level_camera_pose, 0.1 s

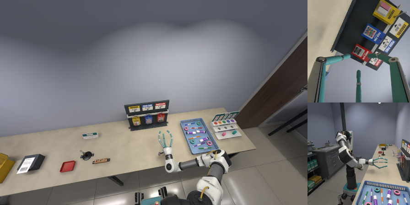R 92 953 518, -14 -5 99, 2 -100 -4, 65, tips 0 -38 199, 34 20 200, -33 19 200. Base. Camera 1100, 0 72 69, 100 0 0
R523738379486495599502400496065t500500500i500500500m500500500 B500500500

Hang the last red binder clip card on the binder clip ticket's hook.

done
